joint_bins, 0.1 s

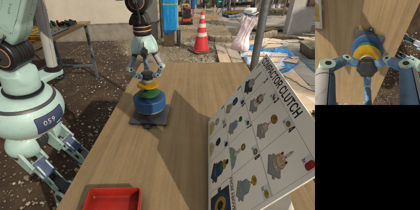R joints -13 21 89 -3 60 -164, 495 116 171, 1 0 -100, -100 3 -1, 36, tips 0 -28 132, 22 13 133, -22 12 132. Torso joints 216. Base. Camera 838 -500 480, -38 76 -52, 91 41 -6

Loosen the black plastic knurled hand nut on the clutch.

128 128 128 128 128 128 72 128 126 128 129 129 128 127 129 128 128 128 128 128
